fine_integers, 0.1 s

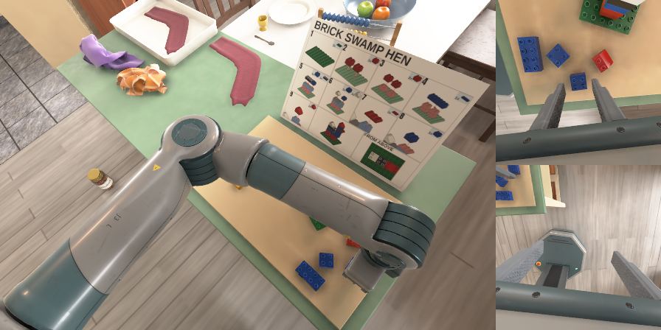R 449 -142 1127, 0 0 -100, 0 -100 0, 128. L 622 114 878, 0 1 -100, 97 24 0, 50. Camera 444 119 1532, 17 47 -86, 81 -56 -15
44946,-14212,112709,31412,-9,-34,12800,62200,11412,87788,-19363,-24677,-45,4964

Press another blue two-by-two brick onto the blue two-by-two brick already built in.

44964,-14183,112690,31411,-8,-30,12800,62212,11528,87729,-19375,-24672,-36,4964
